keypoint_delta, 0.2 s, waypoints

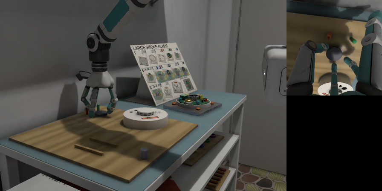R -162 290 978, 0 100 0, 98 0 18, 59, tips 0 -37 147, 111 -36 131, 22 31 146, -22 30 146, -112 -37 130. Base. Camera 326, 0 23 97, 100 0 0

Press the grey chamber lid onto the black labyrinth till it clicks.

R500509500496499500505499501t500500500i502499498m500500500r500500500l500500500 B500500500
